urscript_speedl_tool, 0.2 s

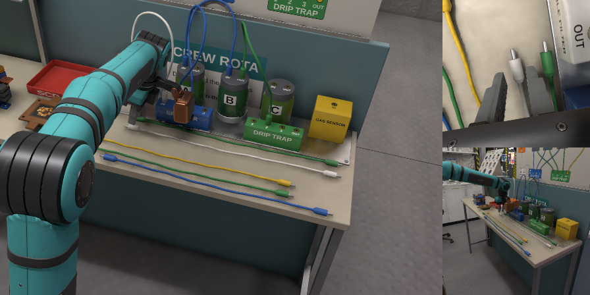R -181 809 1012, -23 97 7, 27 0 96, 24. Camera 860, 5 67 74, 100 -7 0

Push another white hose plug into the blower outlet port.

speedl(in_tool([-0.013, -0.002, 0.056, 0.00, 0.00, 0.00]), a=5)
rq_move(199)
